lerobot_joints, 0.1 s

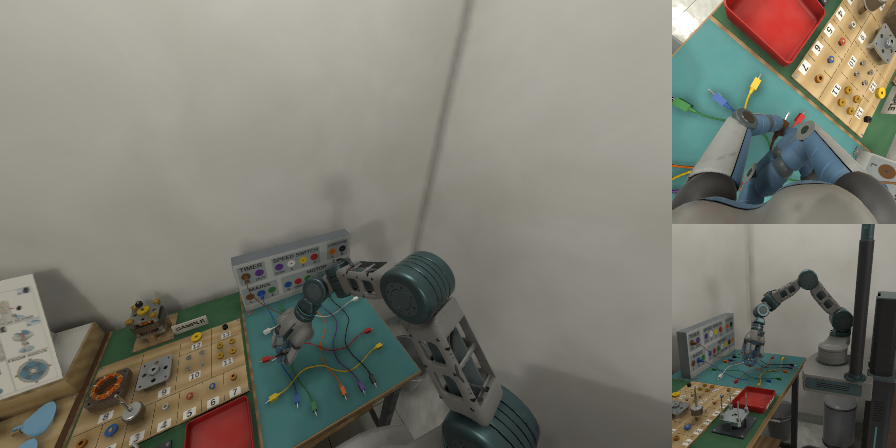R joints 93 -110 34 98 -33 32 44, 436 120 92, 3 49 -87, 100 -8 -1, 6, tips 0 -15 157, -22 0 94, 0 11 158, 18 0 123. Torso joints 587. Base. Camera 23 126 761, 79 -35 -51, -41 -91 0
{"j1.pos": 93.1, "j2.pos": -110.0, "j3.pos": 33.8, "j4.pos": 97.7, "j5.pos": -33.2, "j6.pos": 32.2, "j7.pos": 43.6, "grip.pos": 4, "thumb_x.pos": 0.0, "thumb_y.pos": -14.7, "thumb_z.pos": 156.7, "index_x.pos": -22.4, "index_y.pos": 0.0, "index_z.pos": 94.2, "middle_x.pos": 0.0, "middle_y.pos": 10.7, "middle_z.pos": 158.3, "ring_x.pos": 17.7, "ring_y.pos": 0.0, "ring_z.pos": 122.6, "t1.pos": 586.7, "forward.pos": 0.0, "left.pos": 0.0, "turn_left.pos": 0.0}

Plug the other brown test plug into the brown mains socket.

{"j1.pos": 97.0, "j2.pos": -118.2, "j3.pos": 30.0, "j4.pos": 102.3, "j5.pos": -24.3, "j6.pos": 24.5, "j7.pos": 56.6, "grip.pos": 0, "thumb_x.pos": 0.0, "thumb_y.pos": -5.3, "thumb_z.pos": 151.9, "index_x.pos": -24.0, "index_y.pos": 0.0, "index_z.pos": 98.0, "middle_x.pos": 0.0, "middle_y.pos": -4.1, "middle_z.pos": 150.0, "ring_x.pos": 24.9, "ring_y.pos": 0.0, "ring_z.pos": 110.5, "t1.pos": 586.3, "forward.pos": 0.0, "left.pos": 0.0, "turn_left.pos": 0.0}
